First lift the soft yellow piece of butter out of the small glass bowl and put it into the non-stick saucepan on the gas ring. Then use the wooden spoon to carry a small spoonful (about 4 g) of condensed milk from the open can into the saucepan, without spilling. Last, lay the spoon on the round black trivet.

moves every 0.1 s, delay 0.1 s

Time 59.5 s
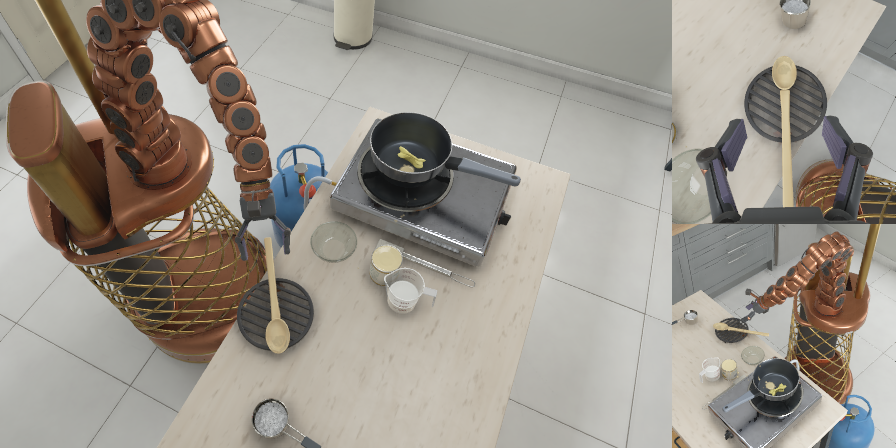C558 R460733379511572432401500484080e429644456

hold
hold
hold
hold
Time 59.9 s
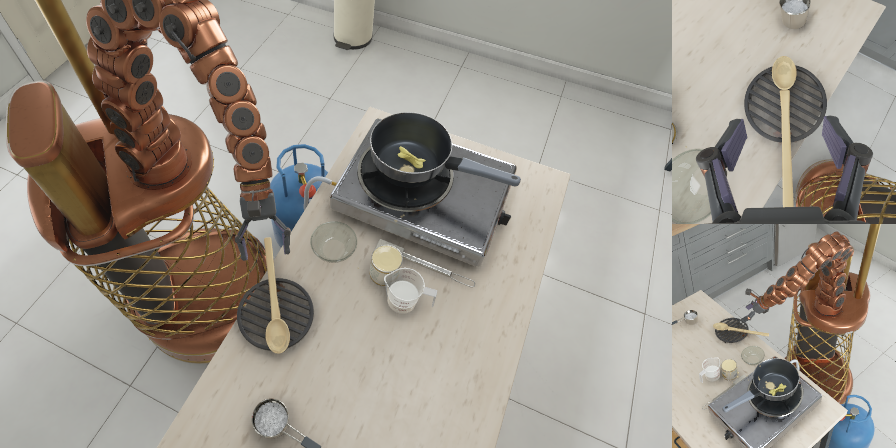C558 R460733379511572432401500484080e429644456

hold
hold
hold
hold
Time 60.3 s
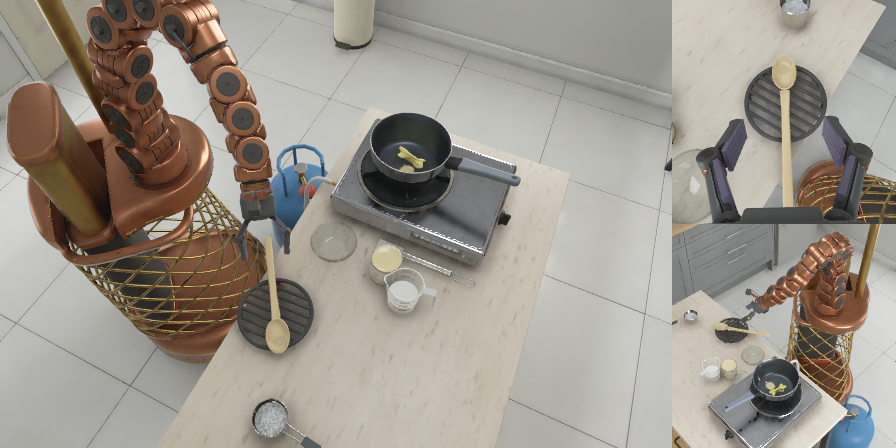C558 R460733379511572432401500484080e429644456

hold
hold
hold
hold
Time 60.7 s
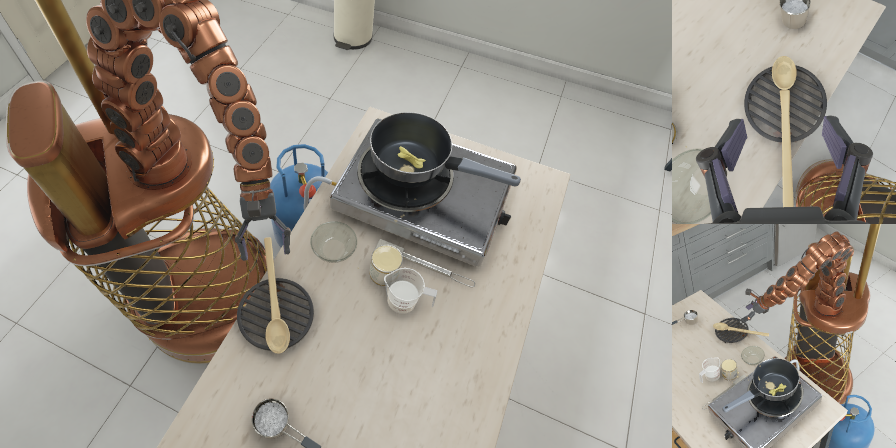C558 R460733379511572432401500484080e429644456

done
